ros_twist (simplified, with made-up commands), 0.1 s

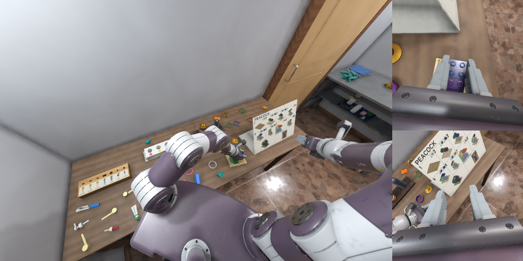R 463 -326 418, 71 1 -70, 1 -100 0, 43. L 510 -144 68, 40 -60 -70, -84 -55 -1, 30. Base. Camera 12 23 904, 56 20 -80, 34 -94 0

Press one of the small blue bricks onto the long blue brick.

right_twist: {linear: {x: 0.000, y: 0.000, z: 0.000}, angular: {x: 0.00, y: 0.00, z: 0.00}}
right_gripper: {position: 0.043}
left_twist: {linear: {x: 0.000, y: 0.000, z: 0.000}, angular: {x: 0.00, y: 0.00, z: 0.00}}
left_gripper: {position: 0.043}
cmd_vel: {linear: {x: 0.000, y: 0.000}, angular: {z: 0.00}}
